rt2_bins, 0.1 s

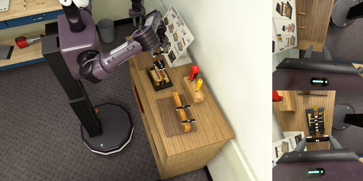R 496 1 259, 0 -1 -100, -100 -6 0, 76. L 447 334 260, 0 0 -100, -100 -6 0, 33. Base. Camera 149 -869 1229, 11 54 -83, 96 -26 -4

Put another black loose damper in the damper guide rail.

0 128 129 126 129 126 130 92 128 128 128 128 128 128 178 128 128 128
